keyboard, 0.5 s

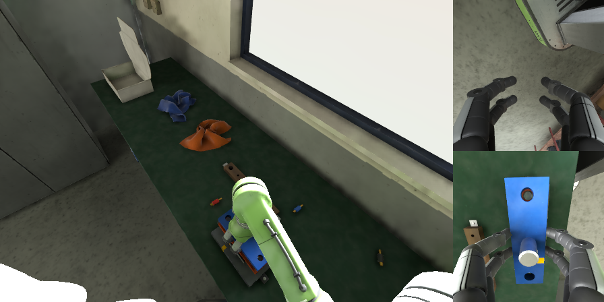R 53 666 214, 0 100 1, -79 0 -61, 49, tips 18 -32 146, 18 33 146, -18 33 146, -18 -32 146. L -365 1072 -131, 0 95 -31, 78 -20 -60, 39, tips 18 28 147, 18 -28 146, -18 -28 146, -18 28 147. Base. Head 0 50. Camera 1646, 0 77 64, 100 0 0

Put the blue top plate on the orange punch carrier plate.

R> f6 x15
